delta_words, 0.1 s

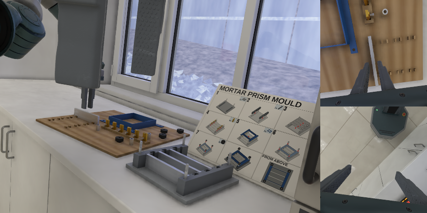R -30 14 232, 0 100 0, 21 0 98, 128. L -296 282 1264, 0 100 0, -61 0 -79, 24. Base. Camera 361, 2 19 98, 99 -13 0

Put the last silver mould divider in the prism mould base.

R right 0 tipaway 0 L left 1 down 6 tipaway 0 B500500500
